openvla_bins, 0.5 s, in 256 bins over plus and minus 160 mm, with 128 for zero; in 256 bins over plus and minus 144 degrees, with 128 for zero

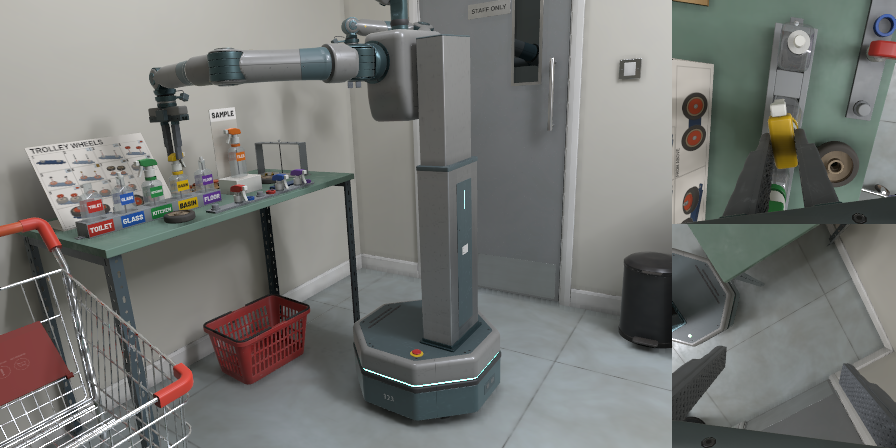R 85 -644 2342, 7 96 26, -24 -24 94, 125. L -556 -235 1741, 7 96 26, 93 3 -36, 23. Base. Camera 1222, -8 -96 -26

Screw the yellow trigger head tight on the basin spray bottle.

128 128 128 128 128 128 250 128 128 128 132 180 142 1 128 128 128
